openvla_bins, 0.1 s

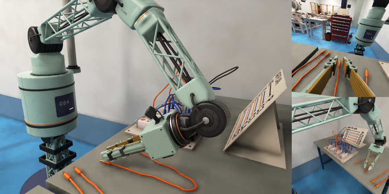R -111 179 664, -80 38 46, 39 -26 88, 22. Base. Camera 1208, 0 -96 -29

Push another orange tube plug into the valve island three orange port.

128 132 129 128 128 128 32 128 128 128
